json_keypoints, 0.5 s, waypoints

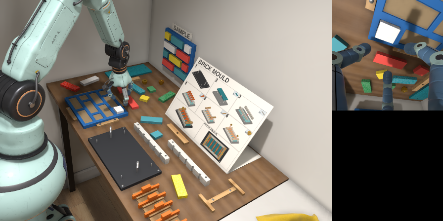R 423 207 79, 14 8 -99, 15 98 10, 62, tips 0 -39 146, 34 19 147, -34 20 147. Base. Camera -111 -809 844, 50 64 -58, 83 -56 9
{"arm": {"points": [405.9, 196.8, 197.5, 416.5, 166.3, 74.8, 428.8, 247.1, 83.4], "thumb": [0.0, -39.1, 146.5], "index": [33.8, 19.5, 146.9], "middle": [-33.8, 19.7, 147.0]}, "base": [0.0, 0.0, 0.000]}

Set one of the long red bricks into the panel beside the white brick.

{"arm": {"points": [475.5, 238.6, 192.6, 455.9, 203.0, 72.5, 498.1, 273.6, 72.8], "thumb": [0.0, -39.2, 146.4], "index": [34.0, 20.1, 146.9], "middle": [-34.0, 19.9, 146.9]}, "base": [-0.1, -0.1, 0.000]}
